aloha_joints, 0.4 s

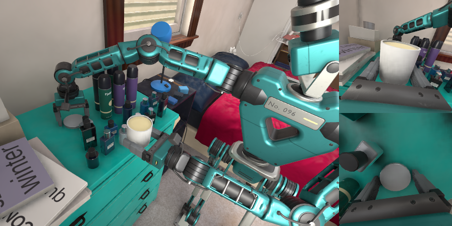R joints -66 115 22 44 -47 68 -97, 402 -669 837, 0 0 -100, 88 -47 0, 89. L joints 51 -15 -73 71 91 -13 134, 380 -359 955, 9 -100 0, -100 -9 0, 76. Torso joints 135. Camera 705 -89 1385, -70 -37 -61, -57 81 17
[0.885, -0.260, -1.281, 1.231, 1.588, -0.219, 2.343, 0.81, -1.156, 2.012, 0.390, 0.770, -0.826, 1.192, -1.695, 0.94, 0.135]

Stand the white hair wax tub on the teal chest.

[0.886, -0.260, -1.282, 1.233, 1.585, -0.217, 2.347, 0.64, -0.995, 1.993, 0.334, 0.831, -0.894, 1.236, -1.621, 0.94, 0.136]
